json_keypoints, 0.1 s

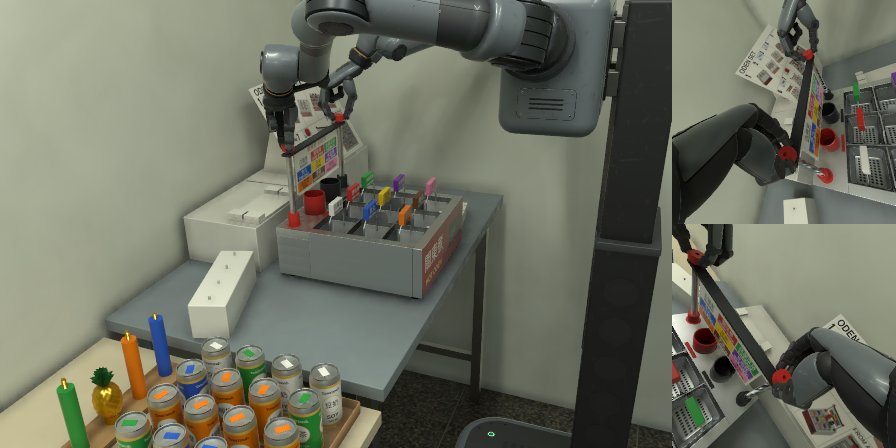R 590 -206 327, -1 0 -100, 93 37 -1, 17, tips 17 30 123, 25 63 124, 6 64 123, -13 42 57. L 597 63 328, 1 0 -100, -58 82 0, 17, tips 16 -29 123, 25 -63 125, 6 -63 124, -13 -42 57. Base. Camera -81 1285 741, 39 -83 -40, -91 -40 -5
{"right": {"points": [590.7, -205.5, 446.6, 572.6, -213.0, 326.7, 607.3, -199.1, 326.5], "thumb": [16.5, 29.9, 123.0], "index": [25.0, 63.5, 123.7], "middle": [5.6, 64.0, 123.4], "ring": [-13.5, 42.2, 57.0]}, "left": {"points": [596.5, 62.5, 448.5, 586.5, 77.9, 328.4, 608.0, 47.4, 328.5], "thumb": [15.7, -29.0, 123.1], "index": [24.9, -62.6, 124.8], "middle": [5.6, -63.0, 124.5], "ring": [-13.5, -42.1, 57.1]}, "base": [0.0, 0.0, 0.000]}

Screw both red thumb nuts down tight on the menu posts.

{"right": {"points": [593.4, -207.2, 445.4, 581.1, -210.3, 325.5, 603.6, -206.7, 325.3], "thumb": [20.4, 60.4, 110.0], "index": [24.0, 48.7, 118.7], "middle": [5.6, 50.1, 117.4], "ring": [-13.3, 41.8, 57.2]}, "left": {"points": [596.3, 62.9, 448.2, 592.8, 73.9, 328.3, 600.9, 52.8, 328.2], "thumb": [20.2, -60.5, 110.0], "index": [23.8, -43.9, 117.5], "middle": [5.6, -47.3, 116.8], "ring": [-13.2, -41.3, 57.5]}}
